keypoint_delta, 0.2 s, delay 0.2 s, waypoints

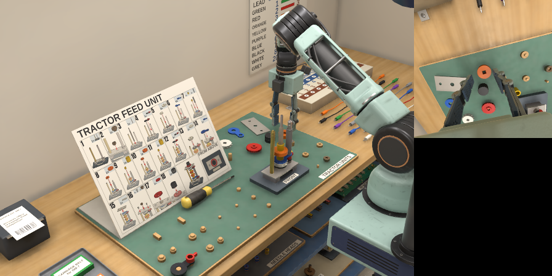R 219 885 1551, -1 100 -1, 73 0 -69, 56. Base. Camera 1748, -2 52 86, 100 4 0

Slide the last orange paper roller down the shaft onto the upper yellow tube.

R501509500501500500501500500 B500500500
